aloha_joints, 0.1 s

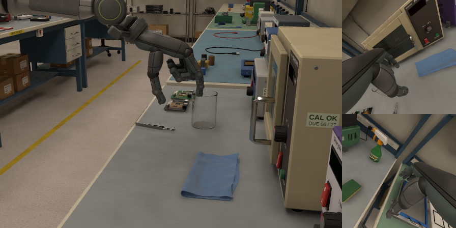R joints 25 43 94 40 -79 10, 688 -495 1093, 0 0 -100, 100 0 0, 114, tips 18 -13 147, 25 124 148, 5 125 149, -15 125 145, -33 123 122. L joints 1 60 75 67 -34 -8, 576 743 998, 21 3 -98, -97 -14 -22, 47, tips 17 -11 148, 18 -100 149, 8 -52 88, -12 -48 79, -25 -46 71. Torso joints 933. Camera 704 -190 1253, -15 94 -31, 99 16 1
[0.010, 1.054, 1.312, 1.174, -0.590, -0.146, 0.41, 0.017, -0.011, 0.148, 0.018, -0.100, 0.149, 0.008, -0.052, 0.088, -0.012, -0.048, 0.079, -0.025, -0.046, 0.071, 0.430, 0.758, 1.632, 0.694, -1.386, 0.167, 1.00, 0.018, -0.013, 0.147, 0.025, 0.124, 0.148, 0.005, 0.125, 0.149, -0.015, 0.125, 0.145, -0.033, 0.123, 0.122, 0.933]

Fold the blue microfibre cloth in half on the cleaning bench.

[-0.075, 1.148, 1.356, 1.391, -0.581, -0.282, 0.41, 0.018, -0.010, 0.148, 0.018, -0.100, 0.149, 0.008, -0.051, 0.088, -0.012, -0.048, 0.079, -0.025, -0.047, 0.070, 0.431, 0.757, 1.631, 0.693, -1.386, 0.166, 1.00, 0.018, -0.013, 0.147, 0.025, 0.124, 0.148, 0.005, 0.125, 0.149, -0.015, 0.125, 0.145, -0.033, 0.123, 0.122, 0.933]
